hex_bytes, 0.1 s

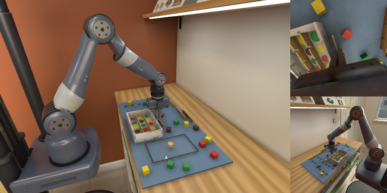R 47 472 738, 1 100 0, 96 -1 29, 3. Base. Camera 509, -2 42 91, 100 5 0

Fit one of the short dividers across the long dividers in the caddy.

8087FF7A3800800800FFF800800800
